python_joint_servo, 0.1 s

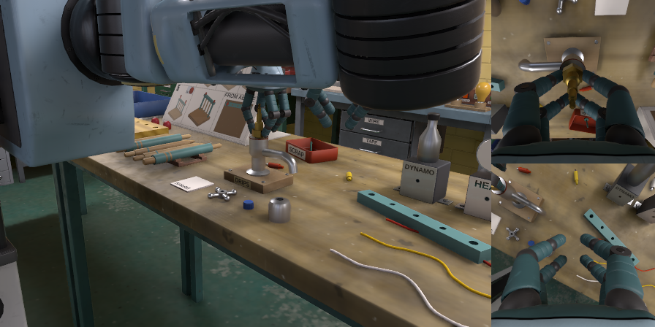R joints 90 88 -72 135 -85 79 -71, 405 -264 1048, 36 20 -91, 49 -87 0, 19, tips 18 -18 131, 19 18 131, -19 18 131, -19 -18 131. L joints 91 7 -85 80 90 -95 -19, 465 -39 979, 0 0 -100, 3 100 0, 21, tips 19 18 131, 19 -19 131, -19 -7 127, -19 5 127. Torso joints 683. Base. Camera -170 -652 1174, 65 69 -30, 73 -68 1
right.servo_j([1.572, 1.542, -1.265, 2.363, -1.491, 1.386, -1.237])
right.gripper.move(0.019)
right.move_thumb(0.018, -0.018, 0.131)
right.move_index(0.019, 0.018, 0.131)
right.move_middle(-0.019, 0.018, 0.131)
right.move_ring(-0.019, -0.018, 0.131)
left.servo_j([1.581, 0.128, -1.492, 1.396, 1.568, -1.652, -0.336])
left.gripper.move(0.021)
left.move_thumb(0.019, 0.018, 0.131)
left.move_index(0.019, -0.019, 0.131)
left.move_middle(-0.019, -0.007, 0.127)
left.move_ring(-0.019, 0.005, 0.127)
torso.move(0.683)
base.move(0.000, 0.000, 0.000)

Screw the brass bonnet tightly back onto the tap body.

right.servo_j([1.573, 1.543, -1.265, 2.365, -1.491, 1.385, -1.236])
right.gripper.move(0.020)
right.move_middle(-0.019, 0.019, 0.131)
right.move_ring(-0.019, -0.019, 0.131)
left.servo_j([1.586, 0.097, -1.496, 1.385, 1.574, -1.644, -0.979])
left.gripper.move(0.006)
left.move_thumb(0.019, 0.001, 0.124)
left.move_index(0.019, 0.005, 0.121)
left.move_middle(-0.019, 0.005, 0.122)
left.move_ring(-0.019, -0.006, 0.122)
